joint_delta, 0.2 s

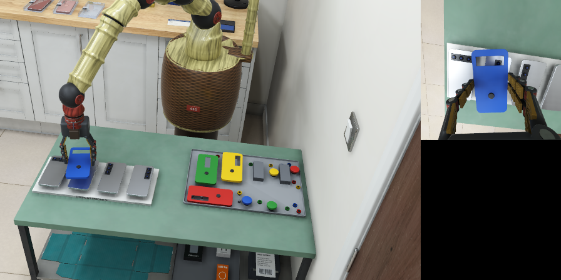R joints 29 50 19 67 1 44 -45, 660 -347 90, 0 1 -100, -26 96 1, 82. Torso joints 300. Base. Camera 1853 207 1220, -78 -6 -62, -14 99 9

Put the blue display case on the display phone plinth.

R533552472434496536530497 B500500500
